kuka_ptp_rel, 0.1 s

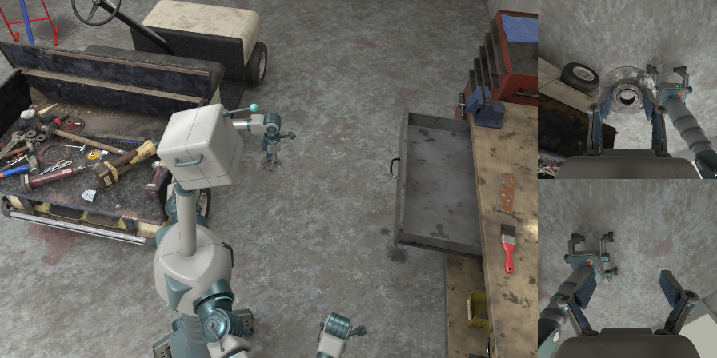R joints 127 86 -107 130 -80 99 -135, 341 -377 245, 0 1 -100, 0 -100 -1, 96. L joints 121 72 -105 98 98 -98 25, 469 438 269, 0 1 -100, -1 -100 -1, 49. Torso joints 268. Base. Camera -9 -752 1644, 24 61 -76, 93 -36 0

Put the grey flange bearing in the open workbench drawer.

R: PTP_REL {A1 -0.20, A2 -0.43, A3 -0.17, A4 -0.48, A5 -0.06, A6 -0.22, A7 -0.11}
L: PTP_REL {A1 -0.25, A2 -0.43, A3 -0.10, A4 -0.61, A5 0.03, A6 0.17, A7 -0.22}
L: GRIP(39.2)
SET_base({forward 2.7, left 2.5, turn_left -0.14})
